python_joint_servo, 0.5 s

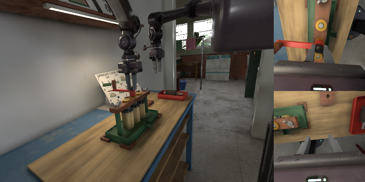R joints 115 51 -118 115 -77 11 155, 431 -226 273, -2 0 -100, -6 -100 0, 50. L joints 104 10 -114 90 -69 13 78, 474 9 225, 0 0 -100, -100 3 0, 22. Torso joints 863. Base. Camera 119 543 376, 51 -82 -26, -86 -50 -8
right.servo_j([2.008, 0.885, -2.057, 2.011, -1.341, 0.200, 2.709])
right.gripper.move(0.050)
left.servo_j([1.807, 0.180, -1.983, 1.577, -1.201, 0.228, 1.365])
left.gripper.move(0.022)
torso.move(0.863)
base.move(0.000, 0.000, 0.000)

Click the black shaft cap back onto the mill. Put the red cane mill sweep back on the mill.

right.servo_j([2.006, 0.884, -2.058, 2.008, -1.340, 0.199, 2.708])
left.servo_j([1.810, 0.179, -1.982, 1.573, -1.204, 0.234, 1.362])
left.gripper.move(0.051)
